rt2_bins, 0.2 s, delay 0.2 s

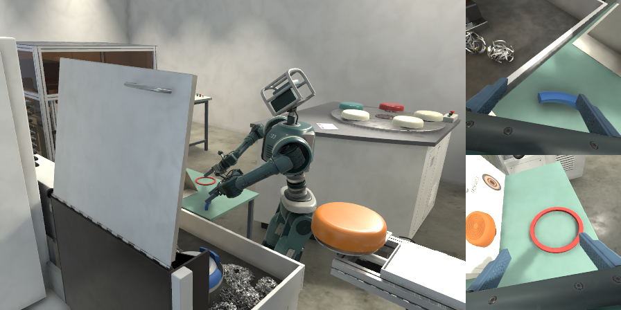R 438 -421 896, 58 -51 -64, -65 -76 1, 110. L 438 -79 886, 75 -5 -67, -12 -99 -6, 110. Base. Camera 346 1738 1747, -2 -95 -32, -100 1 3

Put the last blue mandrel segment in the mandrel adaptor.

0 128 128 128 128 128 128 0 128 122 127 127 131 128 0 128 128 128
